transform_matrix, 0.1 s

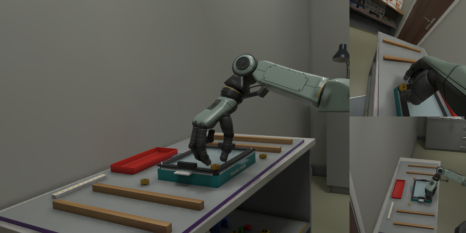R 589 -161 97, -1 1 -100, 86 52 0, 32, tips 19 31 149, 30 82 150, 8 82 150, -13 48 79. Base. Camera 454 878 370, 22 -96 -15, -97 -22 -6
matrix: -0.517 0.856 -0.009 0.589 0.856 0.517 0.007 -0.161 0.010 -0.004 -1.000 0.097; gripper: 0.032; thumb: 0.019 0.031 0.149; index: 0.030 0.082 0.150; middle: 0.008 0.082 0.150; ring: -0.013 0.048 0.079
base: 0.000 0.000 0.000

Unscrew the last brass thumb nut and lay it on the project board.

matrix: -0.219 0.976 0.000 0.588 0.976 0.219 0.000 -0.159 0.000 0.000 -1.000 0.095; ring: -0.013 0.048 0.080
